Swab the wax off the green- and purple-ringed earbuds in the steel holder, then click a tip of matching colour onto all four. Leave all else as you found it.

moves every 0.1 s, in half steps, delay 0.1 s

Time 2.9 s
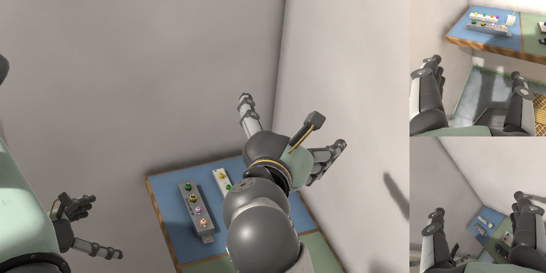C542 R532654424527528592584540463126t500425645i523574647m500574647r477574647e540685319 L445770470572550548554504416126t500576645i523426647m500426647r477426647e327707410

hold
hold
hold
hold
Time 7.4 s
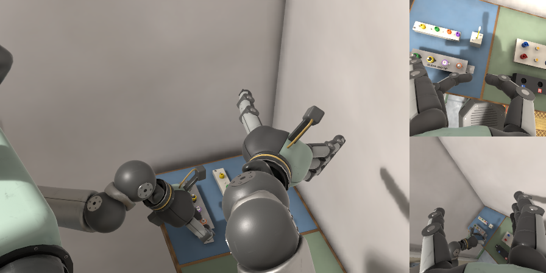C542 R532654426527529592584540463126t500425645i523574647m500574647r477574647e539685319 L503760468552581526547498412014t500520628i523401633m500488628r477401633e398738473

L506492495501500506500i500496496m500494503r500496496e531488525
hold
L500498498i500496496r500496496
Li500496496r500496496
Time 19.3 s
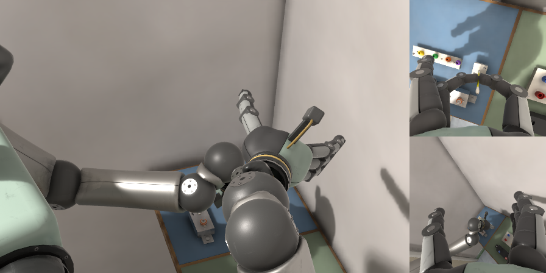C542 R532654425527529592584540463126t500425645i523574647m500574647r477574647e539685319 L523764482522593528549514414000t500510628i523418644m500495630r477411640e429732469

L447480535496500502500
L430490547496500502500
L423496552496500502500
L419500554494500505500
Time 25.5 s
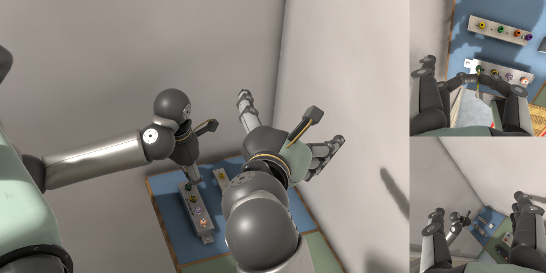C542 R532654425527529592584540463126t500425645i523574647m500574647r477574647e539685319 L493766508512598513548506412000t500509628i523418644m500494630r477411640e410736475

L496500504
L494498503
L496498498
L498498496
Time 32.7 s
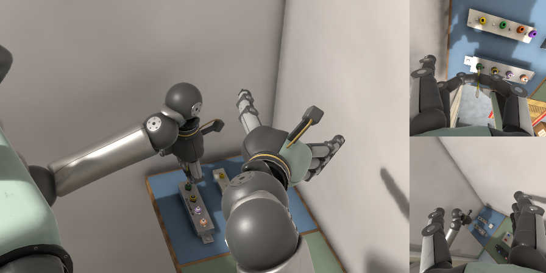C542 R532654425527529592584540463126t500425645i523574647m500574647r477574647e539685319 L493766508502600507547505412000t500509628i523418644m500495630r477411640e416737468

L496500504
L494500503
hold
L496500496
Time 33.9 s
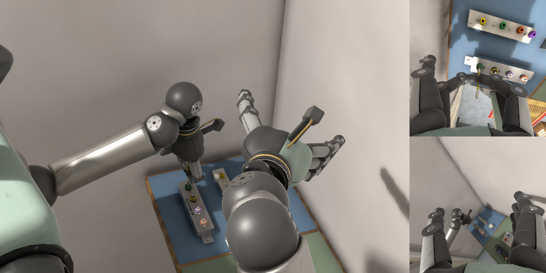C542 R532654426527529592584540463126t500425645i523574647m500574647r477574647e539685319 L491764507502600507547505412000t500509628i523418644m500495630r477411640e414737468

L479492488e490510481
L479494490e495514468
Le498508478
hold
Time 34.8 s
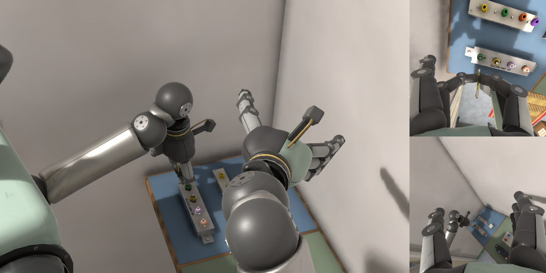C542 R532654425527529592584540463126t500425645i523574647m500574647r477574647e539685319 L488764505502600507547505412000t500509628i523418644m500495630r477411640e412739464

R498490500e500496502 Le502494496
R498482500e500486502 L498500500e499486492
R496474500e498478500 Le497478490
R496470498e498474500 Le495472490
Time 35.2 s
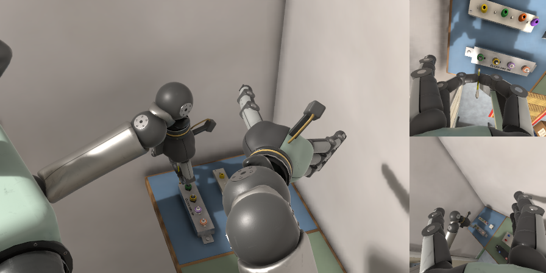C542 R532650426527529592584540463126t500425645i523574647m500574647r477574647e539682319 L488764505502600507547505412000t500509628i523418644m500495630r477411640e412737463

R496466498e498470500 Le497470490
R496462500e500468502 Le497468488
R498462500e500468502 Le497468488
R498468500e498472500 L498498500e499472490
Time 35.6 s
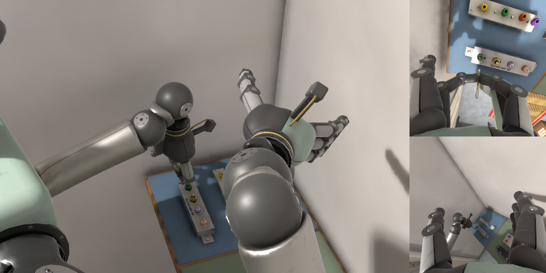C542 R532642426527529592584540463126t500425645i523574647m500574647r477574647e539674319 L487764505502600507547505412000t500509628i523418644m500495630r477411640e410730460

R496476498e498478500 Le499476492
R496482498e500486502
Re500494502
L498498500
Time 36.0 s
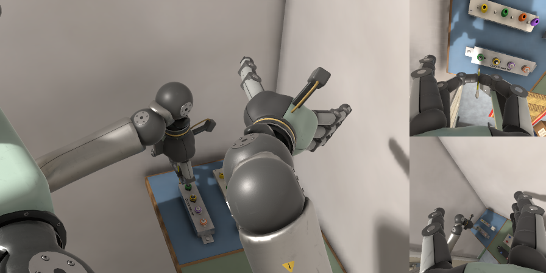C542 R532639425527529592584540463126t500425645i523574647m500574647r477574647e539670319 L488764505502600507547505412000t500509628i523418644m500495630r477411640e410726459

hold
hold
L503494488
L507492473500500502500
L512492457
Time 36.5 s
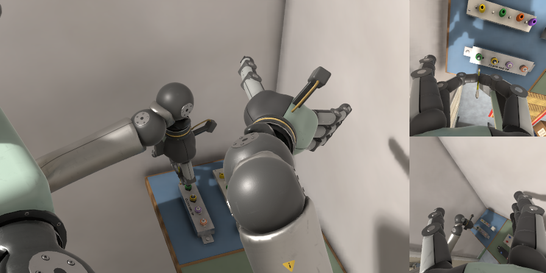C542 R532639425527529592584540463126t500425645i523574647m500574647r477574647e539670319 L489763502501600507547506412000t500509628i523418644m500495630r477411640e410726459

L515494444498500502500
L517498442
L517502446498500502500
L512506461
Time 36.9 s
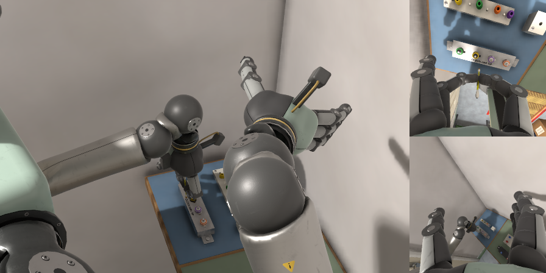C542 R532639425527529592584540463126t500425645i523574647m500574647r477574647e539670319 L493763490499600507547506412000t500509628i523418644m500495630r477411640e411726458

L506506475498500502500
L501502488
hold
L498498500
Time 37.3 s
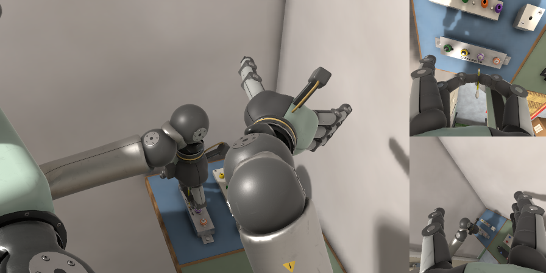C542 R532639425527529592584540463126t500425645i523574647m500574647r477574647e539670319 L494764487499600506547506412000t500509628i523418644m500495630r477411640e412726458

hold
L500498500
L507500505
L515500509
L517502510
L515504509
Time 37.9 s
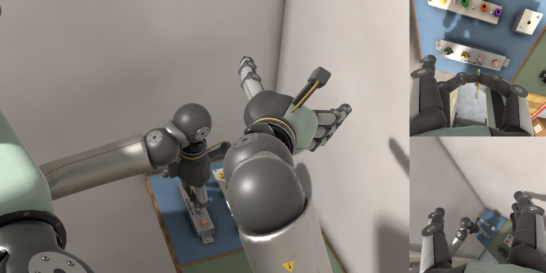C542 R532639425527529592584540463126t500425645i523574647m500574647r477574647e539670319 L496764489498600506547506412000t500509628i523418644m500495630r477411640e415726458

L509504505
L504504504500500500500
L500506502
L498504502
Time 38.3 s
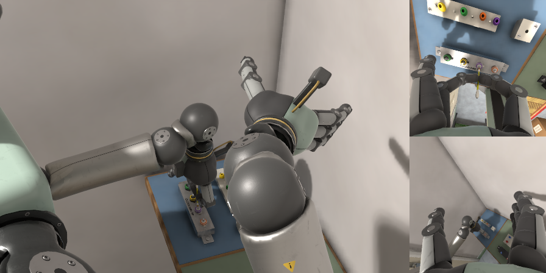C542 R532639425527529592584540463126t500425645i523574647m500574647r477574647e539670319 L499765490498600506547506412000t500509628i523418644m500495630r477411640e417725458

hold
hold
hold
hold
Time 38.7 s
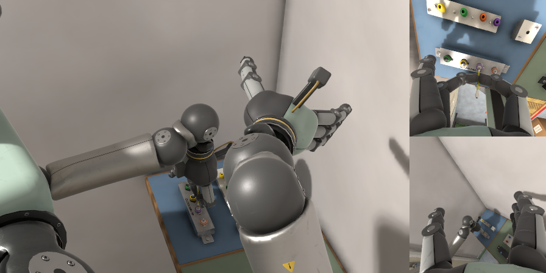C542 R532639425527529592584540463126t500425645i523574647m500574647r477574647e539670319 L499766490498600506547506412000t500509628i523418644m500495630r477411640e417725458

L496500500
L496500502
L496500500
L498500498
L500500496
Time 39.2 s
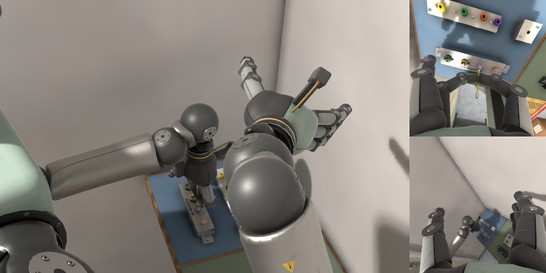C542 R532639425527529592584540463126t500425645i523574647m500574647r477574647e539670319 L498766490498600506547506412000t500509628i523418644m500495630r477411640e416725458

hold
L500500500
L500500504
L496500504
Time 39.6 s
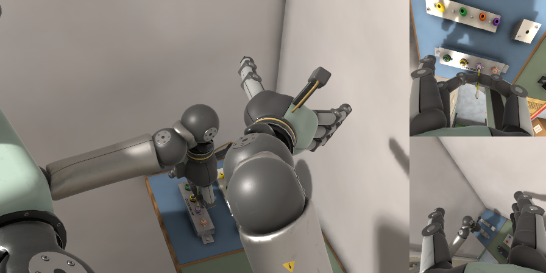C542 R532639425527529592584540463126t500425645i523574647m500574647r477574647e539670319 L499766490498600506547506412000t500509628i523418644m500495630r477411640e417725458

L494500503
L494500501
L496500496
L500500496
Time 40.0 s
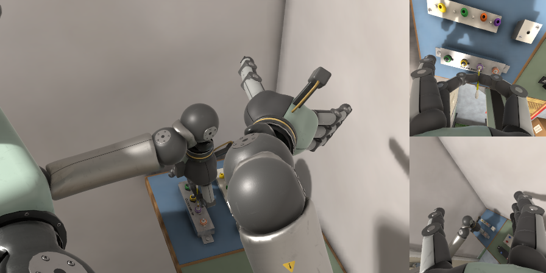C542 R532639425527529592584540463126t500425645i523574647m500574647r477574647e539670319 L498766490498600506547506412000t500509628i523418644m500495630r477411640e416725458

L502500498
hold
L498500502
L496500504
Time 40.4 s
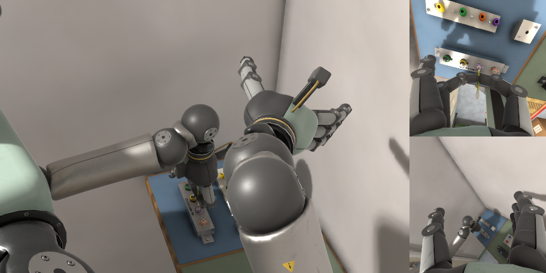C542 R532639425527529592584540463126t500425645i523574647m500574647r477574647e539670319 L499766490498600506547506412000t500509628i523418644m500495630r477411640e417725458

L494500505
L494500501
L496500496
L500500496
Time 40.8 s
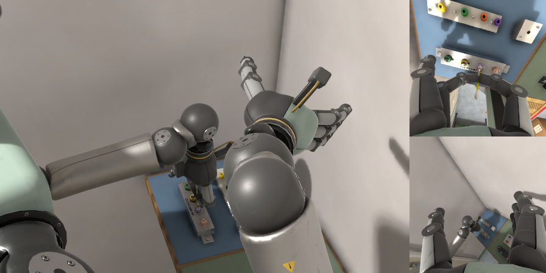C542 R532639425527529592584540463126t500425645i523574647m500574647r477574647e539670319 L498766490498600506547506412000t500509628i523418644m500495630r477411640e416725458

L502500498
hold
L498500502
hold
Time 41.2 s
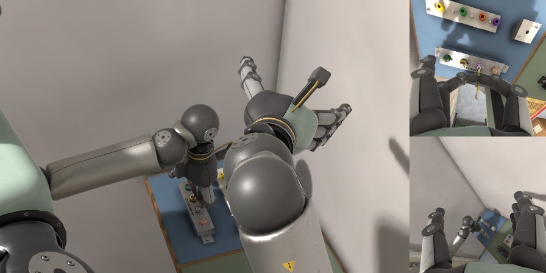C542 R532639425527529592584540463126t500425645i523574647m500574647r477574647e539670319 L499766490498600506547506412000t500509628i523418644m500495630r477411640e417725458

hold
hold
L496500502
L496500504
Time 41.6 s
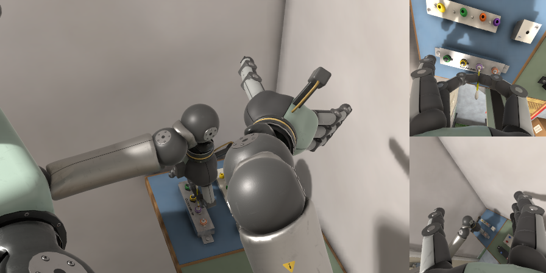C542 R532639425527529592584540463126t500425645i523574647m500574647r477574647e539670319 L499766490498600506547506412000t500509628i523418644m500495630r477411640e417725458

L496500500
hold
L500500496
hold
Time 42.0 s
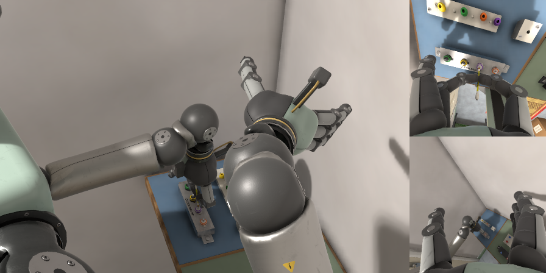C542 R532639425527529592584540463126t500425645i523574647m500574647r477574647e539670319 L498766490498600506547506412000t500509628i523418644m500495630r477411640e416725458

L500500500
L500500502
L498500504
L494500503
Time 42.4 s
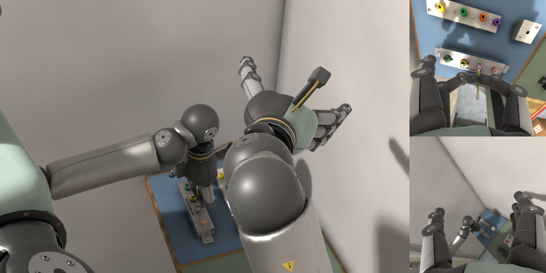C542 R532639425527529592584540463126t500425645i523574647m500574647r477574647e539670319 L499766490498600506547506412000t500509628i523418644m500495630r477411640e417725458

hold
L496500498
L500500496
L502500496
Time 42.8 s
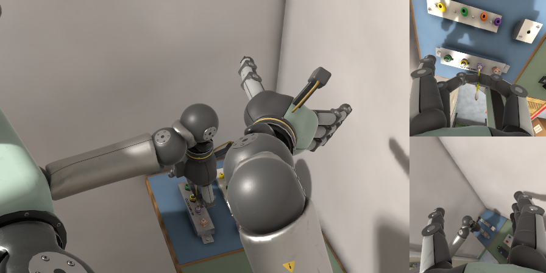C542 R532639425527529592584540463126t500425645i523574647m500574647r477574647e539670319 L498766490498600506547506412000t500509628i523418644m500495630r477411640e416725458

L502500500
L498500504
L496500504
L494500503
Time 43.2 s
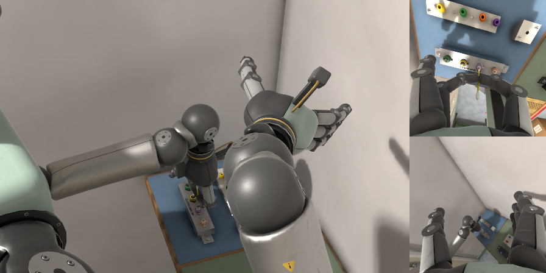C542 R532639425527529592584540463126t500425645i523574647m500574647r477574647e539670319 L499766490498600506547506412000t500509628i523418644m500495630r477411640e417725458

hold
L496500498
L500500496
L502500496
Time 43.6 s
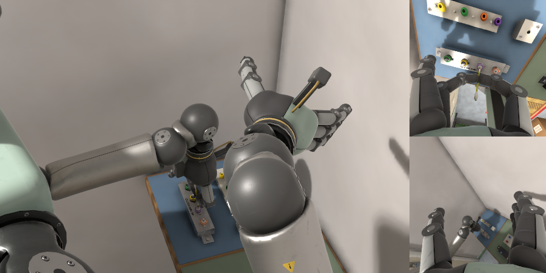C542 R532639425527529592584540463126t500425645i523574647m500574647r477574647e539670319 L498766490498600506547506412000t500509628i523418644m500495630r477411640e416725458

L502500500
L498500504
L496500504
L494500503
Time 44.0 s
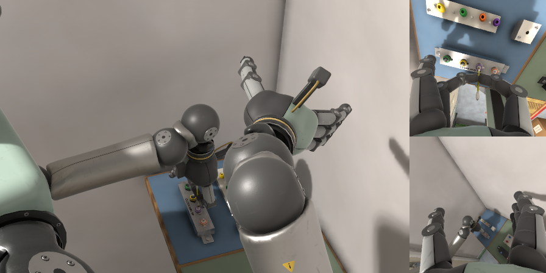C542 R532639425527529592584540463126t500425645i523574647m500574647r477574647e539670319 L499766490498600506547506412000t500509628i523418644m500495630r477411640e417725458

hold
L498500498
L500500496
hold
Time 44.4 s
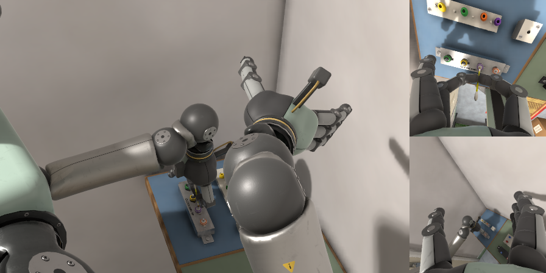C542 R532639425527529592584540463126t500425645i523574647m500574647r477574647e539670319 L498766490498600506547506412000t500509628i523418644m500495630r477411640e416725458

L500500500
L498498502
L496496502
L494494499
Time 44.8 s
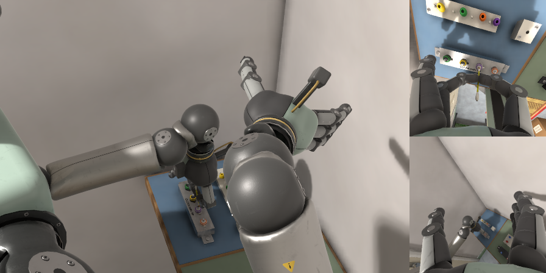C542 R532639425527529592584540463126t500425645i523574647m500574647r477574647e539670319 L499766490498600506547506412000t500509628i523418644m500495630r477411640e416725458

L485490493
L477488488
L477492488
L479496490
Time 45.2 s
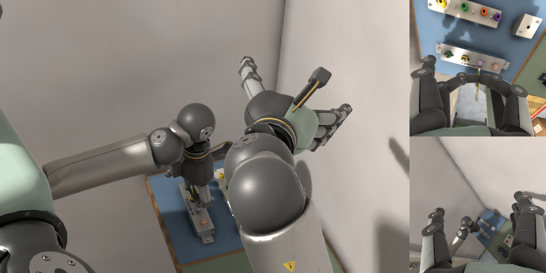C542 R532639425527529592584540463126t500425645i523574647m500574647r477574647e539670319 L495764488498600506547506412000t500509628i523418644m500495630r477411640e413726458

hold
hold
L498498500
hold
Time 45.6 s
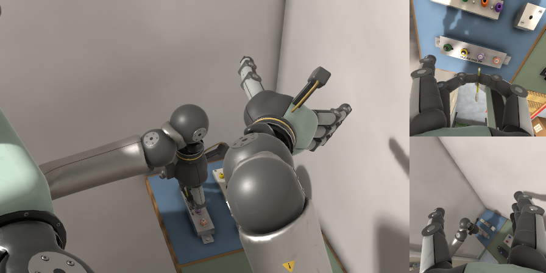C542 R532639425527529592584540463126t500425645i523574647m500574647r477574647e539670319 L494764487498600506547506412000t500509628i523418644m500495630r477411640e412726458

L500498500
L510496497498504502500
L524494494497508506500
R498498500 L541494490497510508500
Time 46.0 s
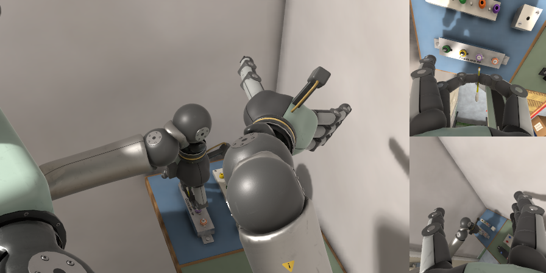C542 R532639425527529592584539463126t500425645i523574647m500574647r477574647e539670319 L496763487496600505544506411000t500509628i523418644m500495630r477411640e415725458

L555494485497512508500
L569496481497514508500
L576500479497514506500
L567508482499512506500
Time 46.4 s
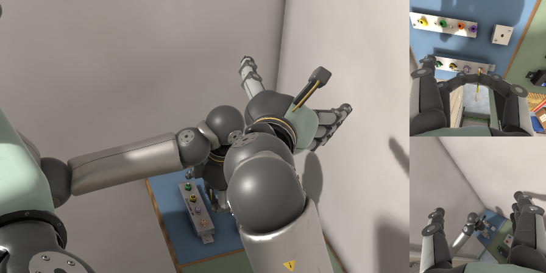C542 R532639425527529592584540463126t500425645i523574647m500574647r477574647e539670319 L513763482489599502534506406000t500509628i523418644m500495630r477411640e431720458

L551514487499512506500
L531514493497512506500
L518510494497510506500
L508504497
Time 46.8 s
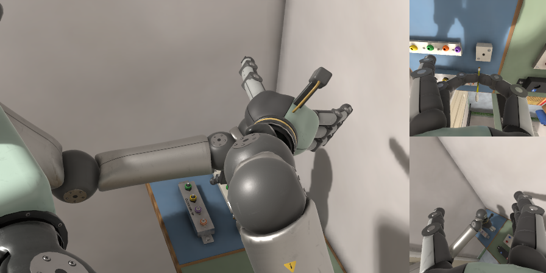C542 R532639425527529592584540463126t500425645i523574647m500574647r477574647e540670319 L519766480484599501526506404000t500509628i523418644m500495630r477411640e442714457

hold
hold
L496500500
L498500500
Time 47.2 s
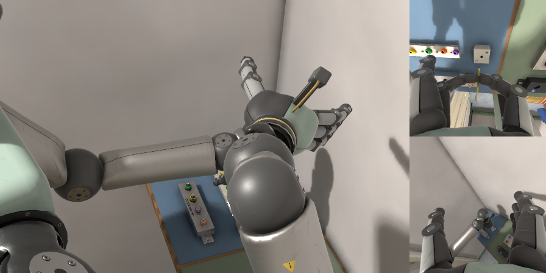C542 R532639425527529592584540463126t500425645i523574647m500574647r477574647e539670319 L520767480484599502526506404000t500509628i523418644m500495630r477411640e442714457

L510500501
L522498504500500502500
L522500504
L516502504
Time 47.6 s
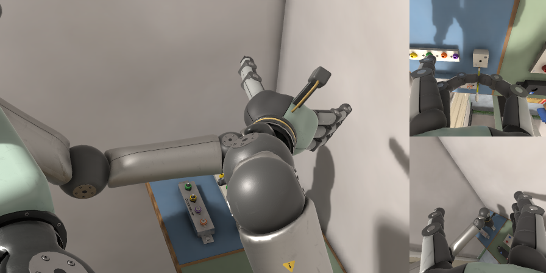C542 R532639425527529592584540463126t500425645i523574647m500574647r477574647e539670319 L524767481483599502526506404000t500509628i523418644m500495630r477411640e447711457

L508502503
L502502502
hold
hold
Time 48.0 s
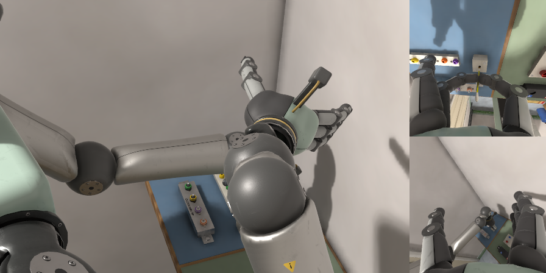C542 R532639425527529592584540463126t500425645i523574647m500574647r477574647e540670319 L525768481483599502526506404000t500509628i523418644m500495630r477411640e448709457

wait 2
L498500500
L498502500
L498504500
L496508500
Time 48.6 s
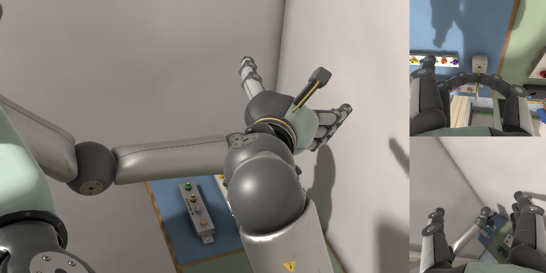C542 R532639425527529592584540463126t500425645i523574647m500574647r477574647e539670319 L526768481483599502526506404000t500509628i523418644m500495630r477411640e448709457

L496510500
L496510500
L498508500
L498508500
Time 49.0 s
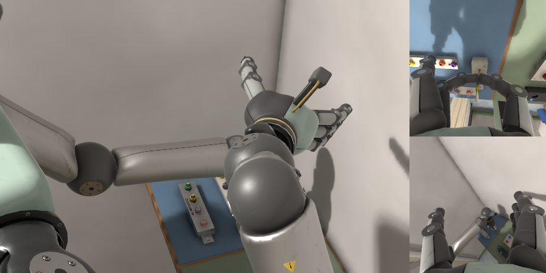C542 R532639425527529592584540463126t500425645i523574647m500574647r477574647e539670319 L526771481483599502526506404000t500509628i523418644m500495630r477411640e448709456

L498508500
L496508502
L496508502
hold
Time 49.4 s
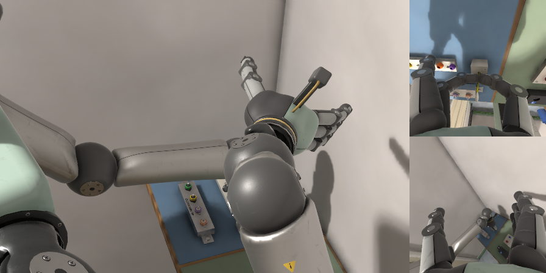C542 R532639425527529592584540463126t500425645i523574647m500574647r477574647e539670319 L525773481483599502526506404000t500509628i523418644m500495630r477411640e449709456

hold
hold
Lt500496498m500507496
Lt500500499m500501500
Lt500501500m500499500
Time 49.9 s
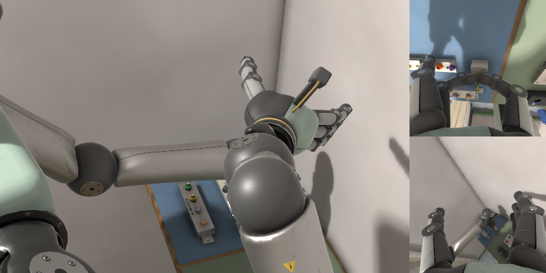C542 R532639425527529592584540463126t500425645i523574647m500574647r477574647e539670319 L525773481483599502526506404000t500510628i523418644m500495630r477411640e448709456

hold
Lt500502500m500498500
Lt500505500i500491495m500494500r500494496
Lt500508501i500488492m500491501r500491493
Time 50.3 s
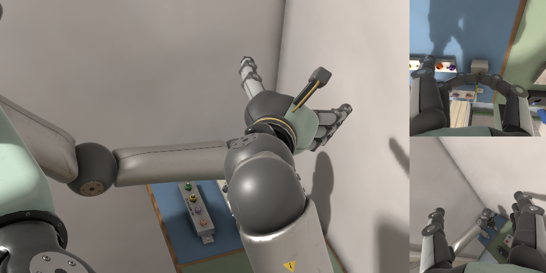C542 R532639425527529592584540463126t500425645i523574647m500574647r477574647e539670319 L525773481483599502526506404001t500511628i523416643m500493630r477410639e448709456

Lt500509501i500489493m500490501r500491493
Lt500506501i500489491r500493494
Li500489491r500494495
Lm500498500
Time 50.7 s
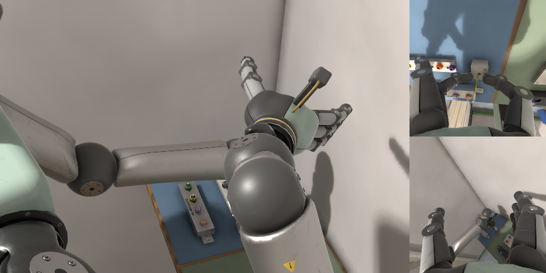C542 R532639425527529592584540463126t500425645i523574647m500574647r477574647e539670319 L525773481483599502526506404018t500519629i523404635m500483631r477401632e448709456

Li500493494r500497497
Li500496496
Li500496496
L498498500503498494500
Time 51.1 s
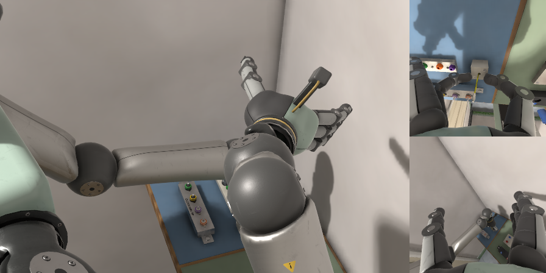C542 R532639425527529592584540463126t500425645i523574647m500574647r477574647e539670319 L525773481483599502526506404019t500520629i523401632m500482631r477398629e448709456

L496498498507492485500
L494500499510488479500
L494500499511488473500
L492500499511486473500
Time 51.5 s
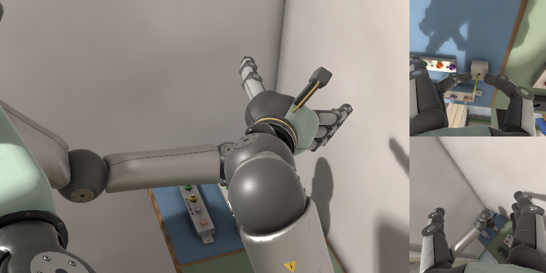C542 R532639425527529592584540463126t500425645i523574647m500574647r477574647e539670319 L526773481495600507533508406019t500520629i523401632m500482631r477398629e439716455

L494500497511486473500
L496500498511486473500
L496500496512486475500
L496498498508490481500
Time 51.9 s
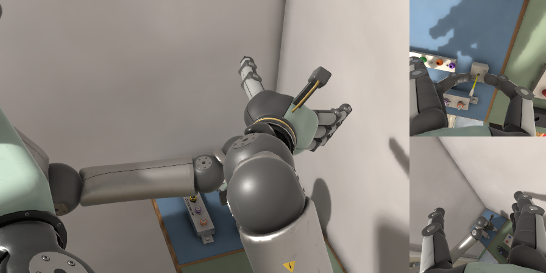C542 R532639425527529592584540463126t500425645i523574647m500574647r477574647e539670319 L525774481514598516544509411019t500520629i523401632m500482631r477398629e428722453

hold
hold
hold
hold
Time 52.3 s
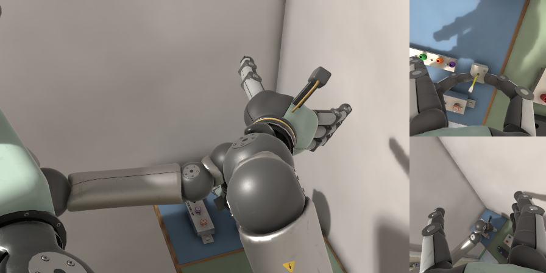C542 R532639425527529592584540463126t500425645i523574647m500574647r477574647e539670319 L525774481519596520548508412019t500520629i523401632m500482631r477398629e427723453

L496498502500500496500
L494498505499502490500
L492500505499502488500
L492500503499502488500
